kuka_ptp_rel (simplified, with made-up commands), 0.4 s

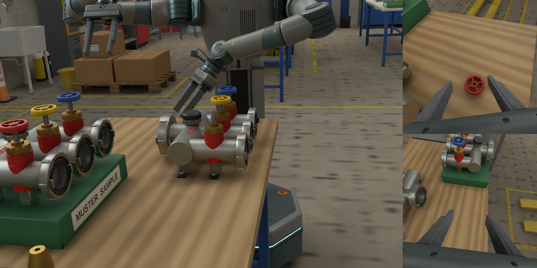R joints 116 84 -93 130 -104 84 55, 537 -474 311, 60 -10 -79, -17 -98 -1, 74. L joints 88 6 -109 114 43 -45 -120, 484 -224 72, 23 -63 -74, -94 -35 1, 82. Torso joints 692. Base. Camera 1989 -27 513, -94 -8 -33, -6 100 -6

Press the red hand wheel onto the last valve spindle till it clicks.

L: PTP_REL {A1 -1.78, A2 -1.93, A3 -0.68, A4 -2.26, A5 -1.64, A6 0.30, A7 0.15}
